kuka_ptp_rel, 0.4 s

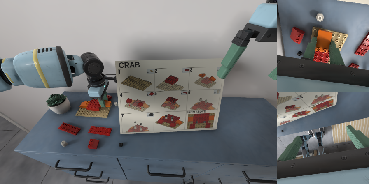R joints 156 48 -84 104 -63 111 -118, 458 -242 307, 0 0 -100, 0 -100 0, 110. L joints 135 35 -105 90 97 -80 -38, 582 191 45, 1 0 -100, -100 3 -1, 30. Torso joints 251. Base. Camera 243 4 436, 73 4 -68, 5 -100 0

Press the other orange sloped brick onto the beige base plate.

L: PTP_REL {A1 -1.29, A2 0.18, A3 -0.29, A4 -0.06, A5 -1.06, A6 1.02, A7 -0.07}
L: GRIP(17.2)
